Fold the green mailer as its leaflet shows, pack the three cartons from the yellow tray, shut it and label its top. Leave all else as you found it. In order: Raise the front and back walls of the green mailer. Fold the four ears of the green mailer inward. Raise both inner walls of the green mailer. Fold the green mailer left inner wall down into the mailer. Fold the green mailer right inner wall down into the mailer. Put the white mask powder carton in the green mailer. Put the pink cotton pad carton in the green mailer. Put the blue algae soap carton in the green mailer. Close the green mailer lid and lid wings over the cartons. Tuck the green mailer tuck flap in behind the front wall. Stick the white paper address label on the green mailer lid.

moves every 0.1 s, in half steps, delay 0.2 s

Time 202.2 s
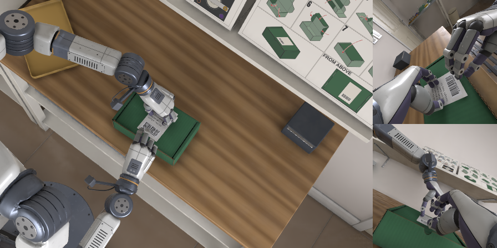C570 R493854365522553582530416546018t516531625i524563625m506563626r490540566l478539560e435846245 L505859383501600500414501551037t516479624i524427625m506427625r490460566l479461560e408802421

R509506504 Lt497498500
Lm500497502
hold
hold
R523498473505502498500t499489500i500510500m500510500 L498516504t497498500
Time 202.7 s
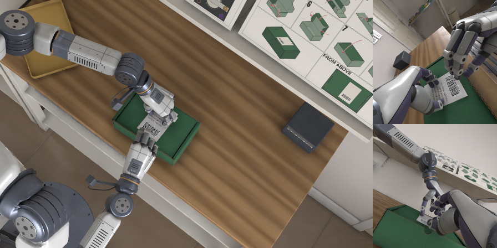C570 R494854365522553582530416546018t516531625i524563625m506563626r490540566l478539560e436847245 L505859383501600500414501551037t516479624i524427625m506427625r490460566l479461560e408802421

R541492444511502496500t499478500i500522500m500521500 L499502502499502502500t496498500m501497502
R554486434510498493500t500474500i500525500m500525500e483492494 L507492510499504502500
R560482444503492493500e534488478 L513486519t500501500
R570480453497488492500e572482467 L521490527t502502500m499500500
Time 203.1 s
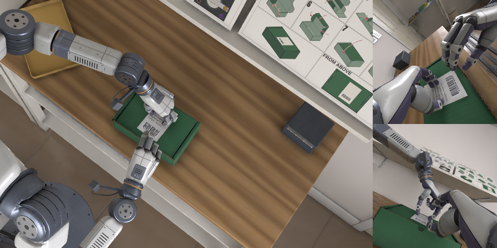C570 R499853358524549584529414542048t515516625i524579626m506578626r490540566l478539560e430846245 L505859383501600500414500552035t513477624i524427625m506426626r490460566l479461560e408802421

R575478459493484490500e590478466 L520502529m500502498
R578478463491484491500e595472469 L515516520m500503498
R577478465491484491500e592468476 L506524507m500502499
R577478465489484491500 L499520502
